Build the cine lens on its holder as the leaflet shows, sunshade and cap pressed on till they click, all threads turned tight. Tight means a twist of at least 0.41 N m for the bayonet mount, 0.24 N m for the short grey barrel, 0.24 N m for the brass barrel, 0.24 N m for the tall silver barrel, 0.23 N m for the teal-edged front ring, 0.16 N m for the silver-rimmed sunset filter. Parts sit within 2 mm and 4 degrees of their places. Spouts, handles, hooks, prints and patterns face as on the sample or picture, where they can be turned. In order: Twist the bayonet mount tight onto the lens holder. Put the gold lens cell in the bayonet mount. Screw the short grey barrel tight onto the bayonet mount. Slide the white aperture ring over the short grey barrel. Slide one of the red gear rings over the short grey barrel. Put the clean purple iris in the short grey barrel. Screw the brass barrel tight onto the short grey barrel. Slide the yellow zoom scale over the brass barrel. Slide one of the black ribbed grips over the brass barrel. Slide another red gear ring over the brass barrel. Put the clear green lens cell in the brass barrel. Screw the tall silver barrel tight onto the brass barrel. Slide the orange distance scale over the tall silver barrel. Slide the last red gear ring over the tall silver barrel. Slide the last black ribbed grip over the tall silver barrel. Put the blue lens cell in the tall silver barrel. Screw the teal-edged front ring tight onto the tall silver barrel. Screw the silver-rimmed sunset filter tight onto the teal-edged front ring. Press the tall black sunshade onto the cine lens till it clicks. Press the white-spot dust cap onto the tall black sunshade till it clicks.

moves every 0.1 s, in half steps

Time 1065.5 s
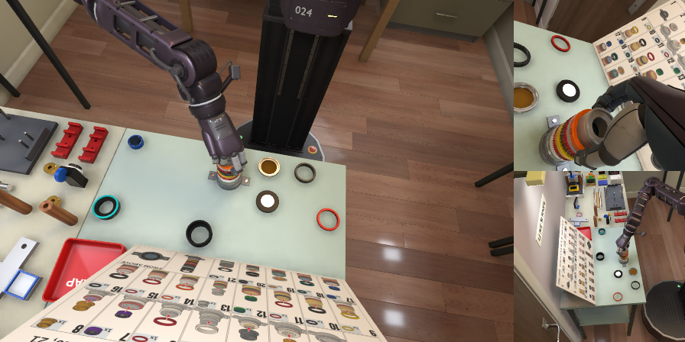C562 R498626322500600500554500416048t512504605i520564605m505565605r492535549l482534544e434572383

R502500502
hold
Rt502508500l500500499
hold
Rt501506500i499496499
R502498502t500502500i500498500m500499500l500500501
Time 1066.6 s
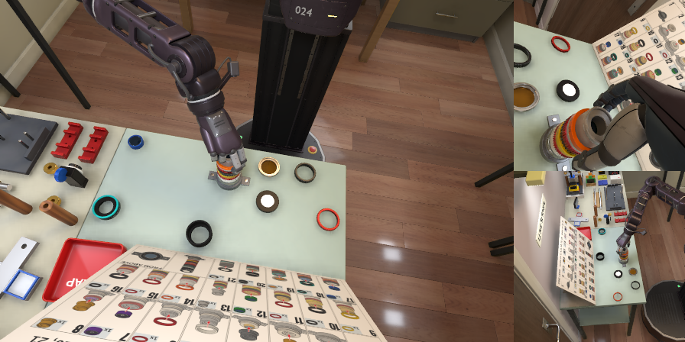C562 R498624323500600500554500416063t512498604i520574606m506574605r492535550l482534545e434572384

R500466502t500503500i500506500r500499505l500500502
R504460502l500500501
R515462494i500499500r500499504l500500501e501478490
R533468488
R560480475500498500500i500499500l500500501
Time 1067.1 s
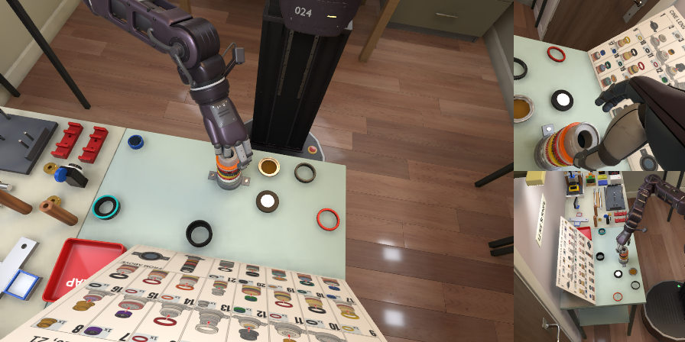C562 R501616321500600500554500416063t512502604i520577606m506577605r492534555l482533548e434567382

R581490465l500500501
R600500457500498500500l500499502
R608508456500498500500
R610522456
R606536456498498500500e579524417
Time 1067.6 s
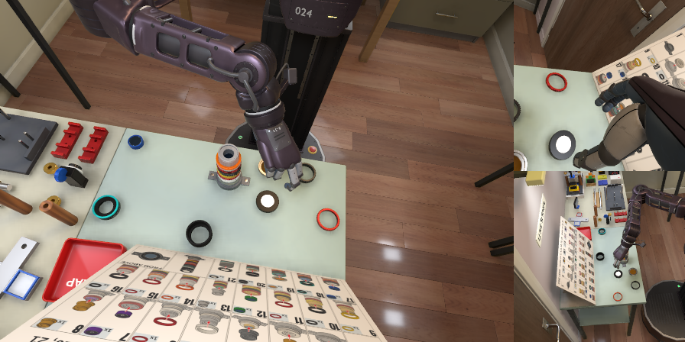C562 R525618311500600501555501417063t512502604i520577606m506577605r492534555l482532550e448570359

R598552459498496500500e583532429
R594562462e584538439
R593572464
R589576464
R581580467498498500500
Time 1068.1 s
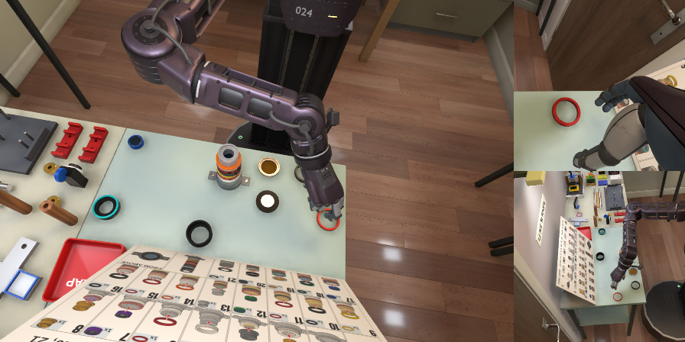C562 R547634301500600501557501418063t512502604i520577606m506577605r492534555l482532550e469579345

R569580470
R548570481498498500500
R529556489
R512532497500498498500
R504514500
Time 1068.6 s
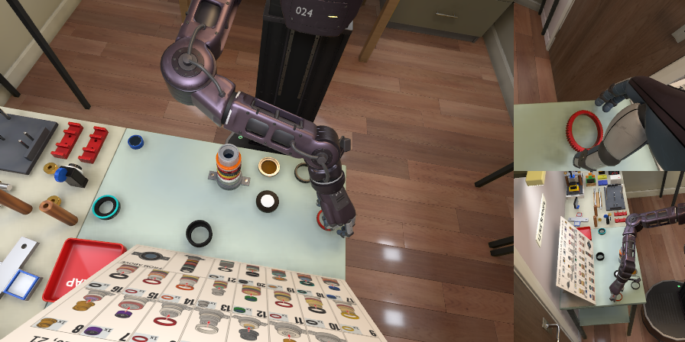C562 R556647298500600501558500419063t512502604i520577606m506577605r492534555l482532550e481589342

hold
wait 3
R500500502
R498500502
hold
hold
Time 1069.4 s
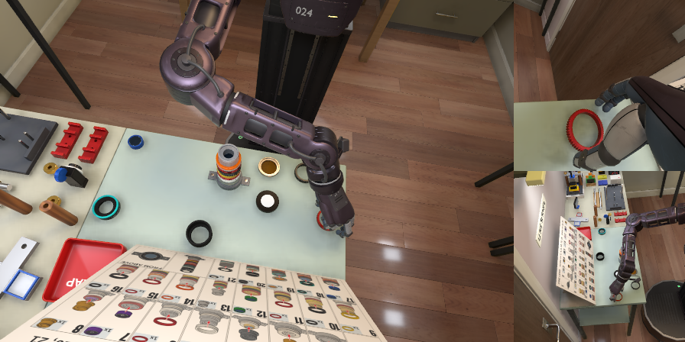C562 R556647298500600500558500419063t512502604i520577606m506577605r492534555l482532550e481589342

hold
R502506502
R502514502
R502518502
R502514502
hold
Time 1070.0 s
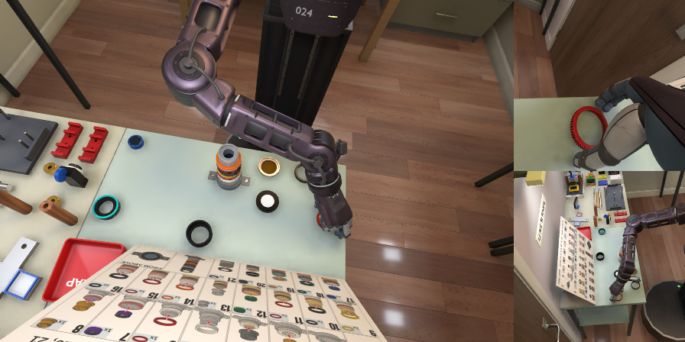C562 R556650298500600501558500419063t512502604i520577606m506577605r492534555l482532550e481591343

R502502502
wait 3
Rt500506500i500496500m500495500
hold
R502500502i500496500m500495500
Rt500505500i500496500m500495500
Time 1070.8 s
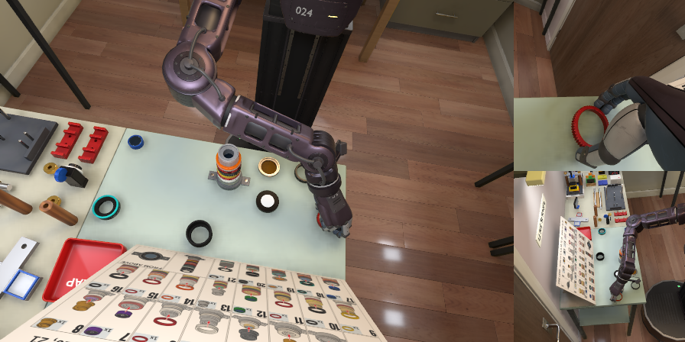C562 R556651298500600500558500419051t512508604i520572606m505571605r492534555l482532550e481591343

Rt500505500i500496500m500495500
Ri500496500m500495500
Rt500502500i499500500m500499500
Rt501507500i500498500m500498500r500500499l501501499
Rt501510499i500497499m500496499r500500497l501501498
hold
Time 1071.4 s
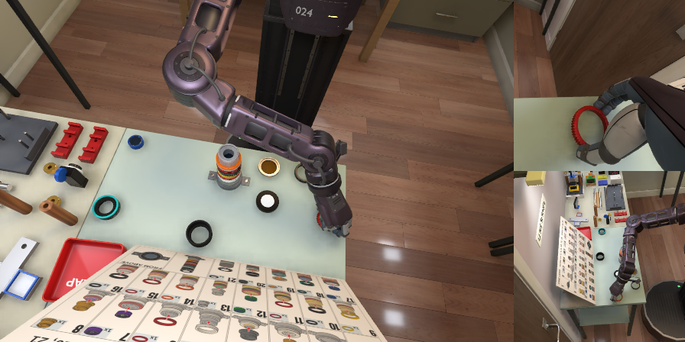C562 R556651298500600500558500419048t513509604i520571605m505570605r492534553l482533548e481592343

Rt500510499i499495500m500495499l500500498
Rm500494499r500500498l500500498
Rr500500498
Ri500495500r500500498l500500498
hold
Rr500500498l500501498
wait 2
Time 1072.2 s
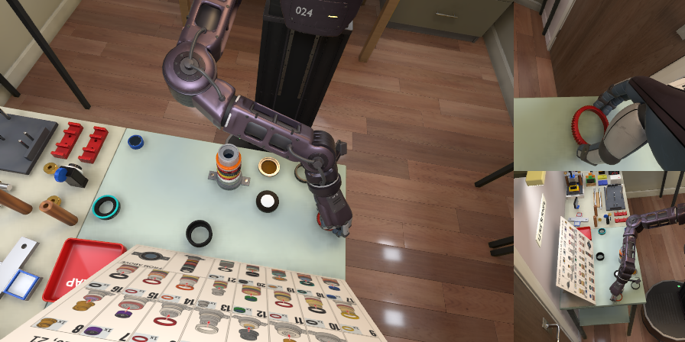C562 R556651298500600500558500419048t513510604i520570605m505570605r492534549l482534544e481592343

R502494502r499501498l500501499
R500484502e496484496
R492466505
R483448508
R462432518r500501499
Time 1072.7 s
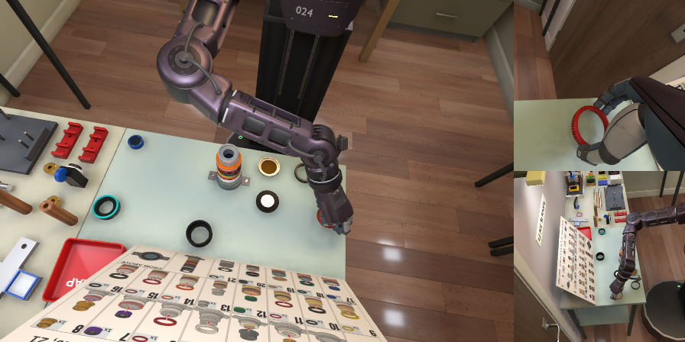C562 R554645298500600500558500419048t513510604i520570605m505570605r491535547l482535543e479588342

R445420526
R427416534
R422418537e417442535
R414424540500500502500e414444546
R412430540e419448553
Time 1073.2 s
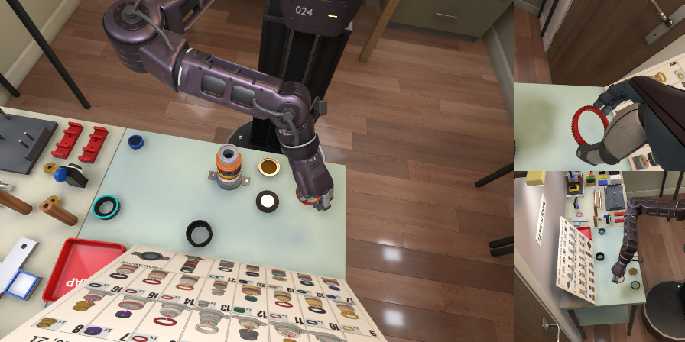C562 R537626306500600500558500419048t513510604i520570605m505570605r491535547l482535543e461575349

R408438542e417452565
R404446543
R398462545
R395476548
R400490545
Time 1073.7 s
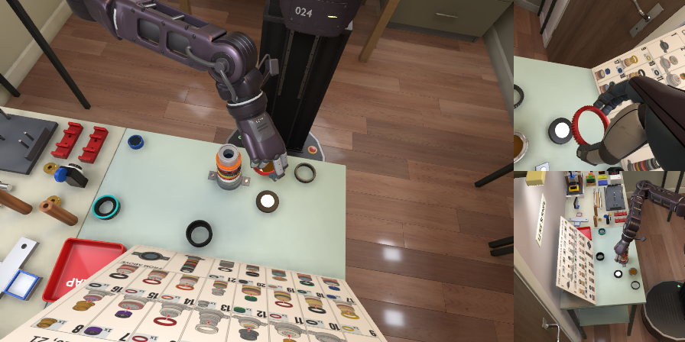C562 R513615316500600500558500419048t513510604i520570606m505570605r491535547l482535543e441567368

R408500542
R431512532
R454520521
R479516510
hold
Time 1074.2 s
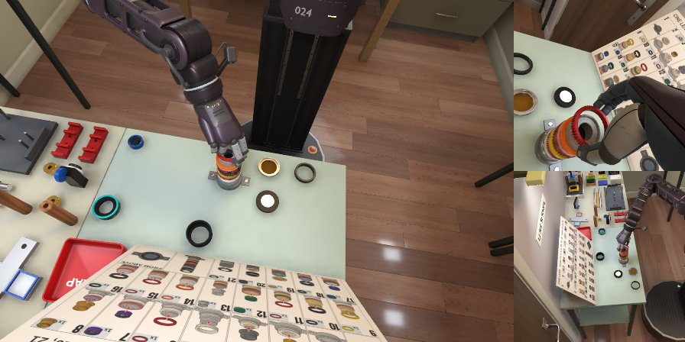C562 R497618323500600500558500419048t513510604i520570606m505570605r491535547l482535543e433568385

hold
hold
hold
R500502500
R500504500
R500508500
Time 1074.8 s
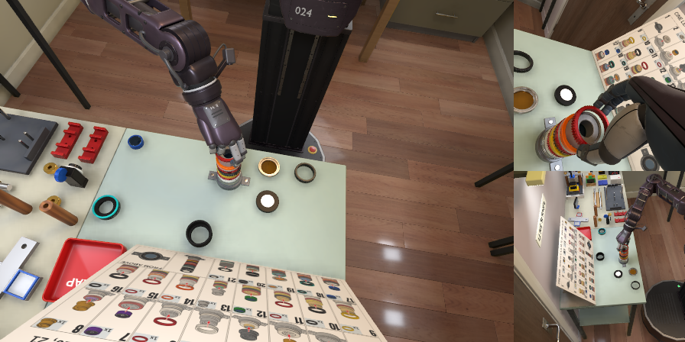C562 R497618323500600500558500419048t513510604i520570605m505570605r491535547l482535543e433568385

R502510502
R502514502
R504518502
R502522500
R502520500
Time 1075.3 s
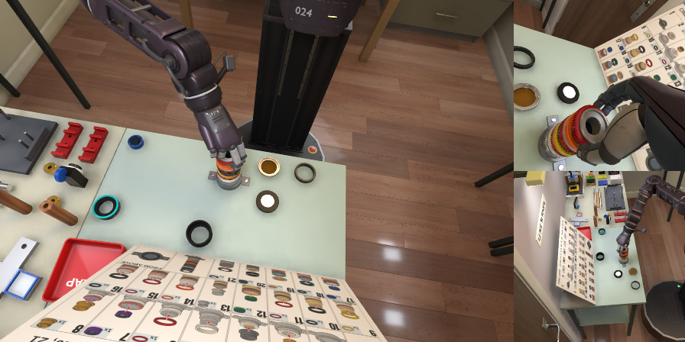C562 R497622323500600500558500419048t513510604i520570606m505570605r491535547l482535543e433570385

R502516502
R502510502
R502506500
R502502500
hold
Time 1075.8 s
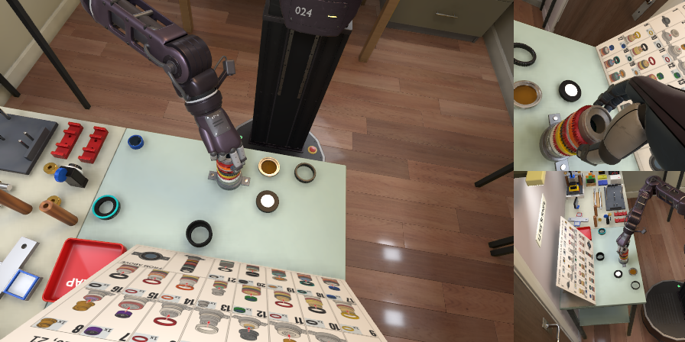C562 R497624323500600500558500419048t513510604i520570606m505570605r491535547l482535543e433571384

hold
R502498502t500505500i500498500m500497500
R502496502t501500500i500499500m500499500
R502494500t500498500i500502500m500502500
R502492500t500496500i500504500m500504500
R502486502t500493500i500507500m500507500r500500501l500500501e500486500
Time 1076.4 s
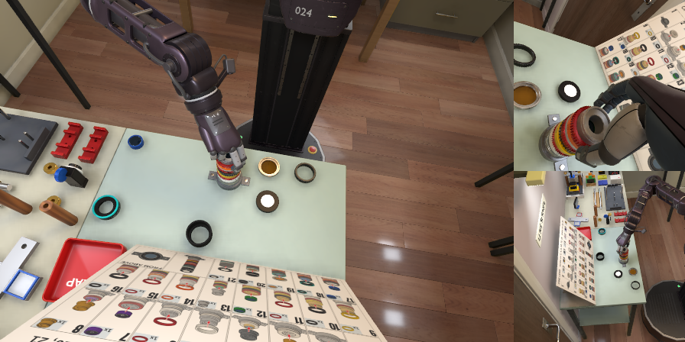C562 R497623323500600500558500419054t513507604i520573606m505573605r491535547l482535543e433571384

R502478502i500505500m500505500r500499505l500500503
R502466500t500496500i500502500r500499504l500499503
R502460500t500499500l501497503
R502470502r500498503l501498503
Rl501499503
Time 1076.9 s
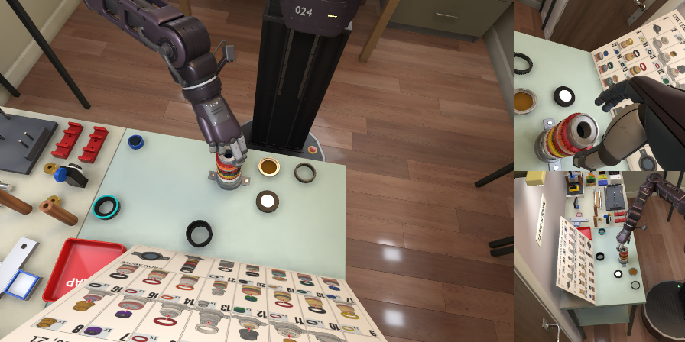C562 R497616323500600500558500419063t513502604i520577606m506577605r492533552l482533548e433567385

hold
Rr500500501
Rr500501501l500500501
hold
R504498502500498500500t500506500i499495500m500494500r500501501
R514492502500492500500t500513500i499489500m500488500
R529488505500482500500i500489500m500488500
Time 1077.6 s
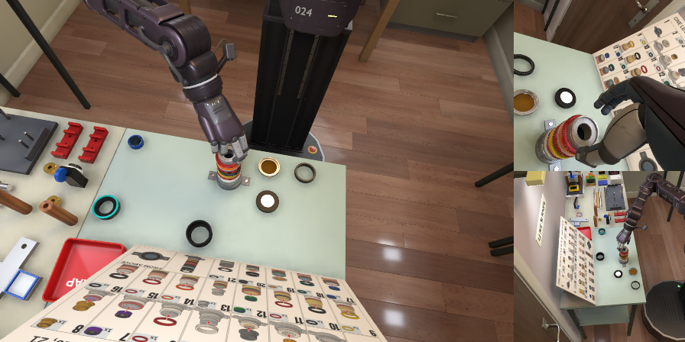C562 R498616323500600500560500420052t513507605i520572606m506571605r492534555l482533550e433567384

R551494509500472500500t500511500i500489500m500488500r500500501
R572506514500468500500t500510500i500488500m500488500
R586526517500472500500t500510500i500489500m500493500
R593544518500478500500t500505500i500493500m500495500
R593558518t500503500m500497500
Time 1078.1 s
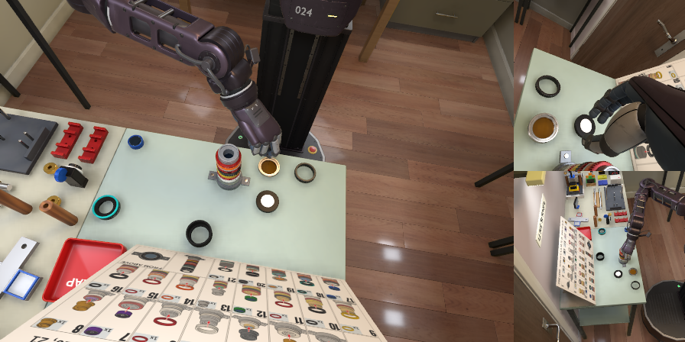C562 R516621326499600500577501436020t513522605i520555606m505556605r492533556l482533550e438569373

R589564519t500502499i500497499
R584570517t500507499i500496499m500496499r500500498l500500498
R580574517t500501500i500499500m500499500r500500499l501500500e551560450
R574576516t500504499i500498499m500498499l500500499
R564574513t500498500i500502500m500501500r500500501l500500501
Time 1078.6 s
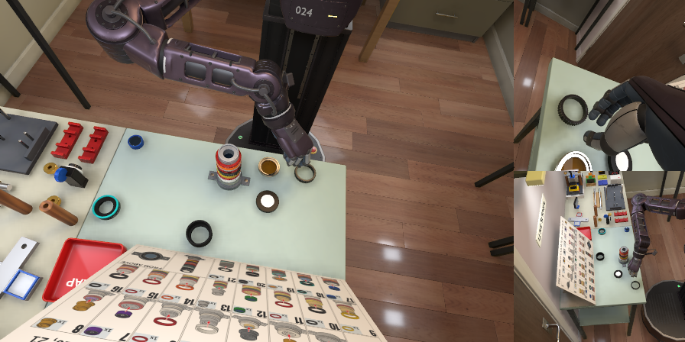C562 R535638330500600500577501436012t513527604i520551605m505552605r492533555l482533549e451583359

R545562509
R527548505t500498501
R510526503
R504512504
hold
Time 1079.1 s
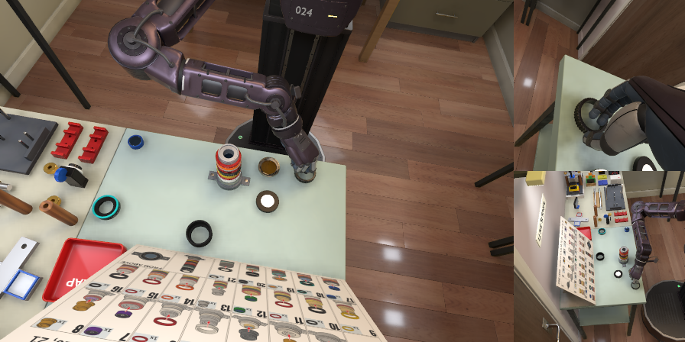C562 R540647331500600500577500436016t513525605i520554605m505554605r492533555l482533550e457592358

R502500502500498500500
R502498500
hold
hold
hold
R502508502
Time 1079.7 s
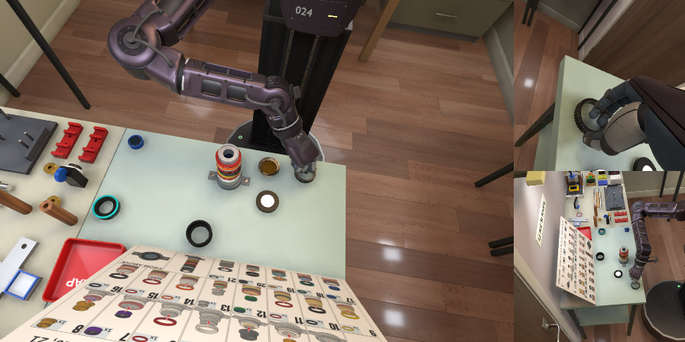C562 R540647331500600500577500437016t513525605i520554605m505554605r492533555l482533550e456592358

R502516502
R502518502
R502514502
R502508502
hold
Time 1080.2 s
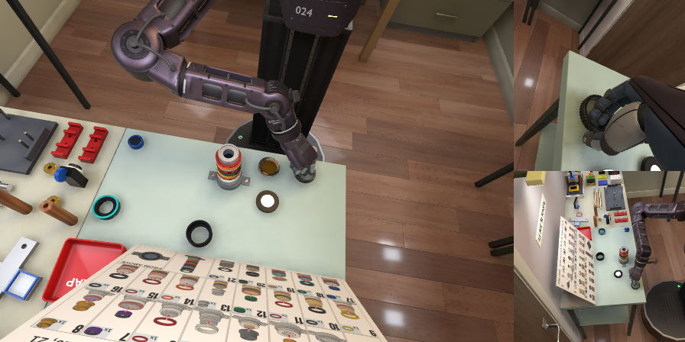C562 R540650331500600500577500437016t513525605i520554605m505554605r492533555l482533550e457594358

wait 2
Rt500505500i500496500m500496500
R502502500
Rt500505500i500496500m500496500
Rt500505500i500496500m500496500
Rt500505500i500496500m500496500
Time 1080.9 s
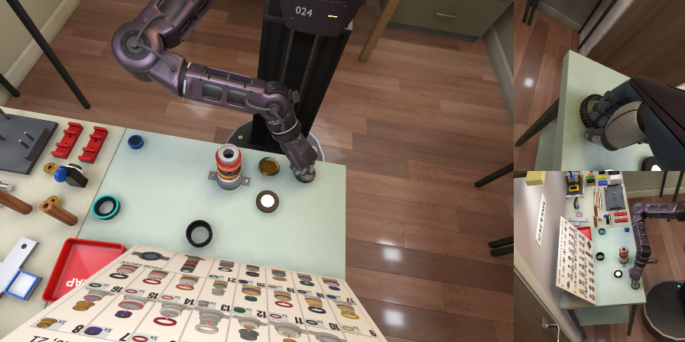C562 R540650331500600500577500437006t513531605i520549605m506549605r492533555l482533550e457594358

Rt500505500i500495500m500496500
Rt500505500i500495500m500495500
Rt500507500i500494500m500495500
Rt500505500i499493499m500494500
Rt499503498i499492498m500493499
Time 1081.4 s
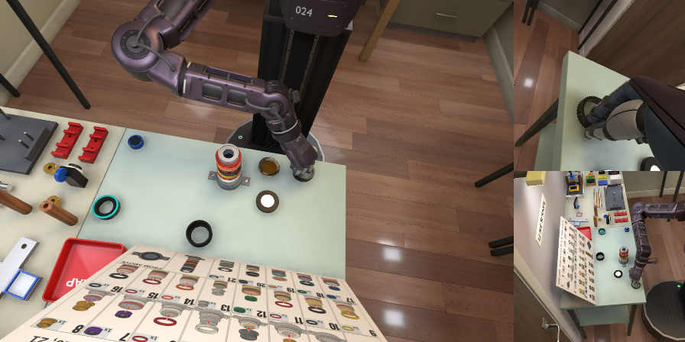C562 R540650331500600500577500437001t513532607i521546607m506545607r492533555l482533550e457594358

Rt499507498i498495498m499496498
Rt500517496i498493498m499495497r500500499
R500502502t501522494i497493497m499494496r500500498l500500498
R500494502t502524493i497492497m499492496r500500497l501500498
R500482502
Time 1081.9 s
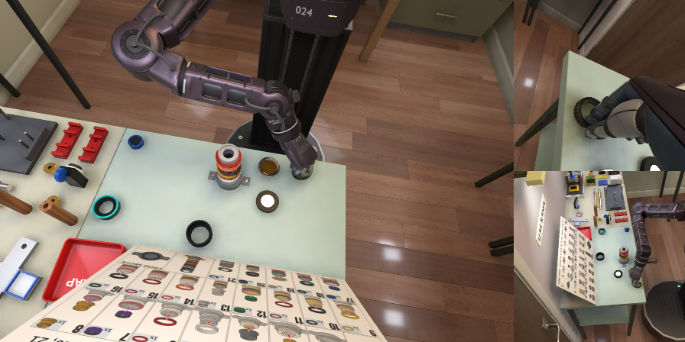C562 R540650331500600500577500437000t513533606i521545606m506544607r492533554l482533548e457594358

R502462500r500500498l501501498
R500442500r500500498
R494420499500500502500r500500498l500500498e487442487
R481408496502500504500r500500498l500500498
R461402490505500508500r500500498
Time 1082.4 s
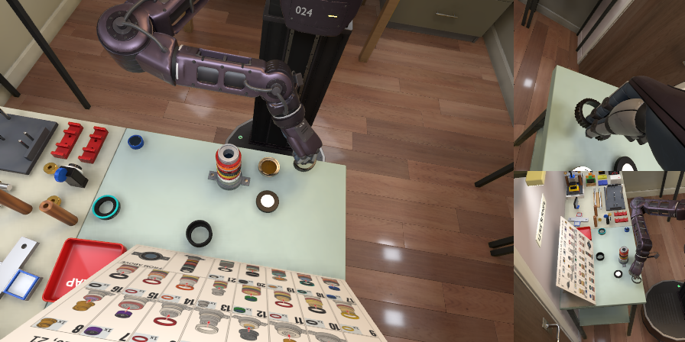C562 R539637331499600500577501437000t513533606i520545606m506545607r492533551l482533546e454583356

R442406486509500509500r500500498l500500498
R428414482509500511500r500501498l500501498
R419422479509500511500
R411436476511500513500
R407452476512500515500r500501499l500501499
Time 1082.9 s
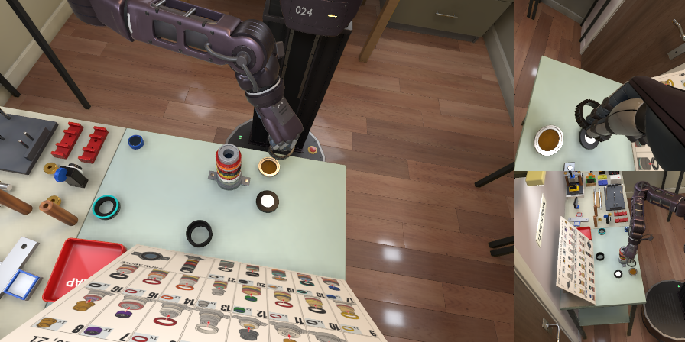C562 R520615326490599507577512437000t513533606i520545606m506545607r492534548l482534543e445566364

R403472474512500515500
R407488476512500515500
R426500482509500511500r499501499
R450502487507500509500
R475502493
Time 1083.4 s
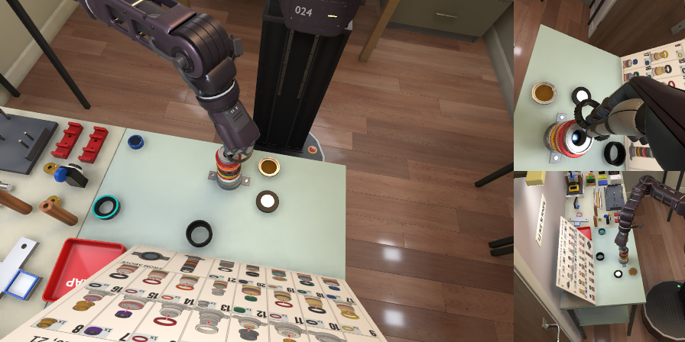C562 R500612322481597516575525439000t513533606i520545606m506545607r491536547l482535542e440563371

Rr500501500
hold
R502500502
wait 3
R504500502
hold
hold
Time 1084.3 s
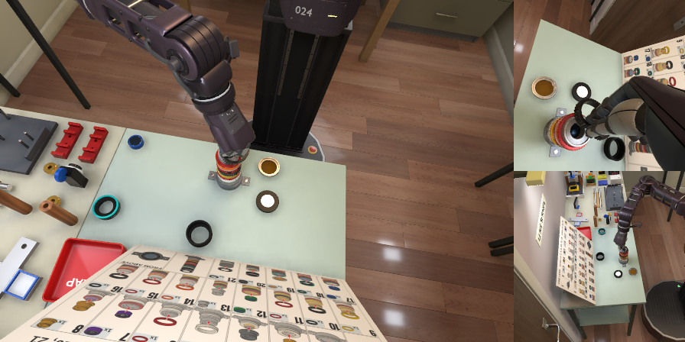C562 R499612321480597516575526439000t513534606i520545606m506545607r491536547l482535542e440563371

hold
R502510500e498498502
R500520500
R498522502
R497518506
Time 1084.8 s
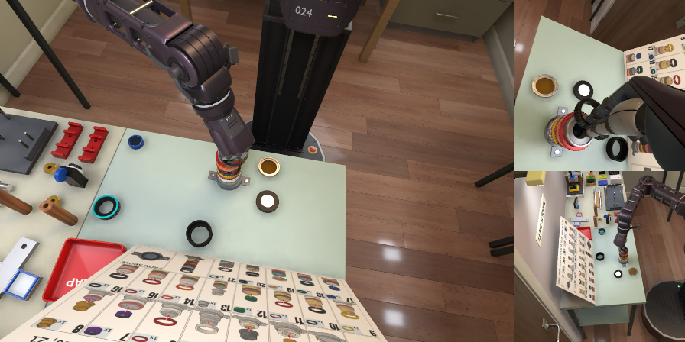C562 R498615321480597516575526439000t513534606i520545606m506545607r491536547l482535542e440563371

R491512509
R487510513
R486506516
R486504516
R485502514495500492500
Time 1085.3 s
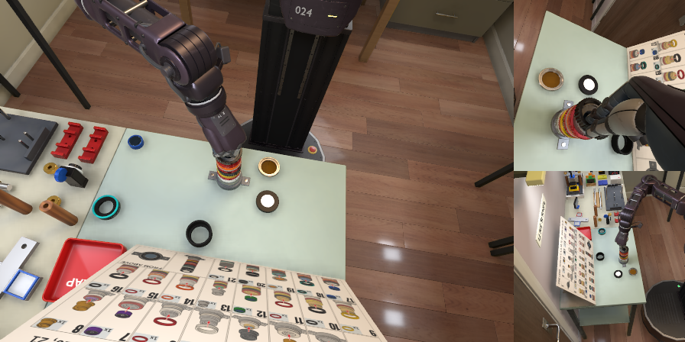C562 R495617324480597516575526439000t513534606i520545606m506545607r491536547l482535542e437565375

R485502514489500487500
R489504511484500482500
R493504509484500482500
R498504504491500487500
hold
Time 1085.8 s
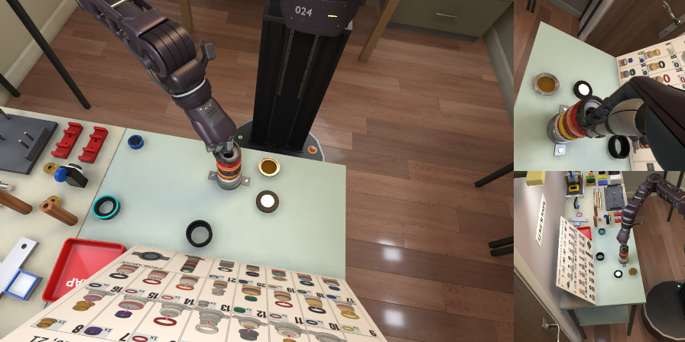C562 R493618326493600506577509437000t513534606i520545606m506545607r491536547l482535542e433567385

hold
hold
R498502504498500498500t501517495i498492497m499493496r500500501l500500501
R497502506496500496500t500503498i500502499m500504498l500500502
R497502506495500494500t500487499i500514500m500515499r500499504l500499504
